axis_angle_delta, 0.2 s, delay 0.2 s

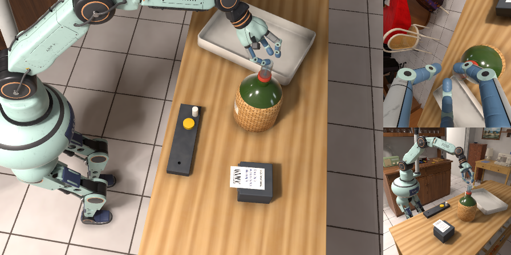R 748 5 363, 61 -26 -75, -67 33 -66, 25, tips 0 -20 147, 18 10 147, -18 10 147. Base. Camera 429 -792 1381, 5 49 -87, 100 -9 0

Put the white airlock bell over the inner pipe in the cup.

position: -4.5 0.9 2.6; rotation: 0.07 0.25 -0.97 2.9; gripper: 4.3; thumb: 0.0 -1.0 0.0; index: 0.8 0.4 0.0; middle: -0.8 0.4 0.0
base: 0.0 0.0 0.0
